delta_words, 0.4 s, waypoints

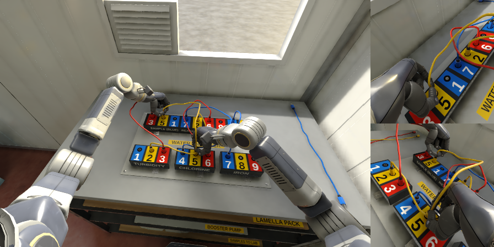R 41 517 344, -32 94 -13, -38 0 93, 0, tips 18 39 106, 20 53 108, 7 44 67, -10 42 60, -21 40 54. L -94 517 535, 29 94 -19, -55 0 -83, 0, tips 18 -38 106, 19 -52 108, 7 -46 61, -11 -44 54, -22 -42 50. Base. Camera 1387, 0 73 68, 100 0 0

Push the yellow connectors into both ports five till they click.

R right 3 down 1 away 1 tipaway 0 open 10t499488501i498514499m499500507r500498503l500498503 L left 2 away 2 tipaway 0 open 24t497522508i496472507m500502509r500502508l501502507 B500500500
